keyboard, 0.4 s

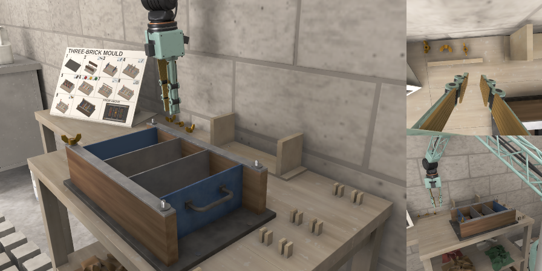R -110 322 1143, 6 100 4, 48 0 -88, 34. Base. Camera 448, -1 35 94, 100 2 0

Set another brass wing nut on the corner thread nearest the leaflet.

> d35 f24 w51 q6 l1
